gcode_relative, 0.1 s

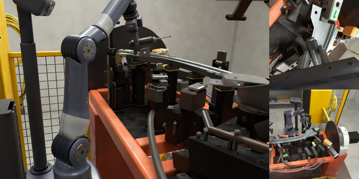R 412 252 375, 37 29 -88, 37 83 42, 30. Camera -7 -813 480, 35 89 -29, 93 -36 2

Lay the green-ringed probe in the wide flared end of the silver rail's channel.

G91 G1 X9.5 Y12.2 Z-0.5 A2.0 B2.7 C-3.7 S0.0
